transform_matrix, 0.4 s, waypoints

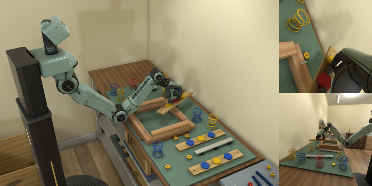R 738 -171 115, 8 -39 -92, 98 22 0, 24, tips 23 25 130, 22 84 131, 8 53 76, -14 51 68. Camera -312 -1288 1112, 48 71 -52, 83 -56 -1
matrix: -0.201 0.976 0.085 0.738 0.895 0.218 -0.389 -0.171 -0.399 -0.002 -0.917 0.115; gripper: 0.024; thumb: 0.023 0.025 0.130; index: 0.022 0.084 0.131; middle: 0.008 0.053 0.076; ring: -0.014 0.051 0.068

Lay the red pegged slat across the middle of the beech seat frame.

matrix: 0.137 0.989 -0.063 0.595 0.897 -0.151 -0.415 -0.183 -0.420 0.000 -0.908 0.107; gripper: 0.009; thumb: 0.023 0.036 0.126; index: 0.025 0.073 0.126; middle: 0.008 0.053 0.077; ring: -0.013 0.051 0.068
